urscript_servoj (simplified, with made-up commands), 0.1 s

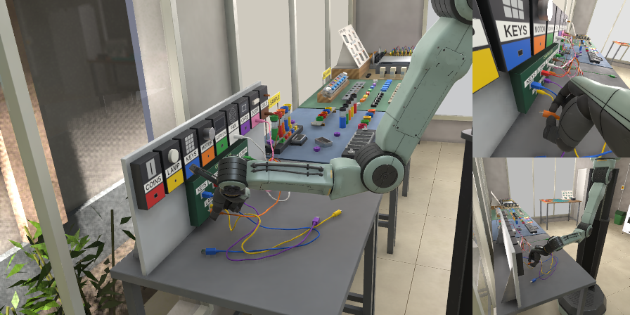R joints 18 19 80 -45 -92 121, 575 -329 941, 34 -32 -88, -69 -72 0, 0, tips 21 41 129, 25 66 131, 8 54 75, -13 52 67. Torso joints 778. Base. Camera 825 767 1550, -26 -89 -36, -95 31 -8
servoj([0.3058, 0.3346, 1.3879, -0.7821, -1.6032, 2.1183])
rq_move(254)
set_thumb([0.021, 0.041, 0.129])
set_index([0.025, 0.066, 0.131])
set_middle([0.008, 0.054, 0.075])
set_ring([-0.013, 0.052, 0.067])
set_torso([0.778])
set_base([0.000, 0.000, 0.0000])

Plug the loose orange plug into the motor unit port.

servoj([0.3282, 0.3102, 1.5551, -0.7879, -1.6925, 2.0013])
rq_move(255)
set_thumb([0.024, 0.063, 0.117])
set_index([0.029, 0.046, 0.117])
set_middle([0.008, 0.055, 0.075])
set_base([0.000, 0.000, -0.0001])
